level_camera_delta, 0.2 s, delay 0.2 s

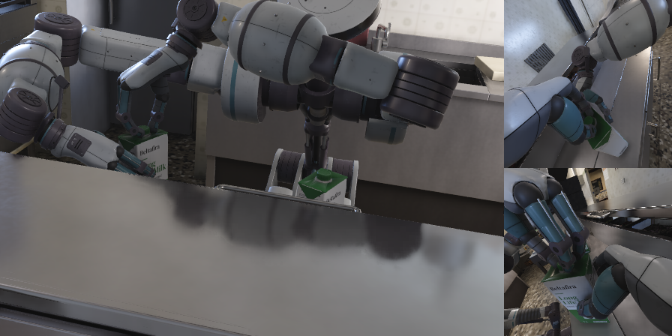R -198 570 1186, 58 62 54, 68 0 -73, 56, tips 22 19 153, 30 93 155, 6 96 155. L -188 477 1202, 0 100 0, 84 0 55, 17, tips 22 -36 153, 30 -75 155, 5 -71 153. Camera 689, 3 42 91, 100 -8 0

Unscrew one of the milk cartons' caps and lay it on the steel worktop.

R500500499500500500485t501514498i500491499m500495499 L499501499499497500485t506473491i499518493m501507497
